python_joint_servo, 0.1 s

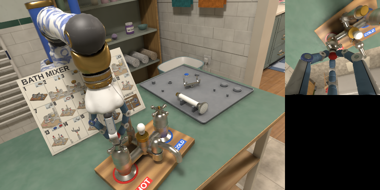R joints 13 72 40 26 -39 86 -37, 720 -60 178, 4 -1 -100, 77 64 2, 20, tips 0 -18 146, 17 10 146, -15 8 147. Torso joints 593. Base. Camera 1069 -164 498, -74 43 -52, 57 81 -13
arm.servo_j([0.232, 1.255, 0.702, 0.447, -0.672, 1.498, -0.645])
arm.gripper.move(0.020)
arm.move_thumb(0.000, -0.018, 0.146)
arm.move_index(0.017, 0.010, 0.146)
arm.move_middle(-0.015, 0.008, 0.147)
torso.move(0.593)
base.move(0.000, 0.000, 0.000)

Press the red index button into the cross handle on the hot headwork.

arm.servo_j([0.215, 1.282, 0.696, 0.402, -0.674, 1.516, -0.658])
arm.gripper.move(0.006)
arm.move_thumb(0.000, -0.012, 0.144)
arm.move_index(0.009, 0.006, 0.143)
arm.move_middle(-0.008, 0.004, 0.144)
